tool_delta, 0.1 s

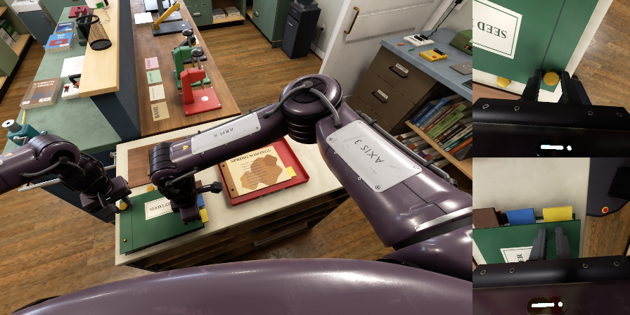R -134 614 209, 0 100 0, 32 0 -95, 13. L -369 611 229, 0 100 0, -82 0 -57, 31. Base. Head -6 55. Camera 660, 0 82 57, 100 0 0

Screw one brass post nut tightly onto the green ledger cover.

R501500503500500500501 L499500500501499478481 B500500500
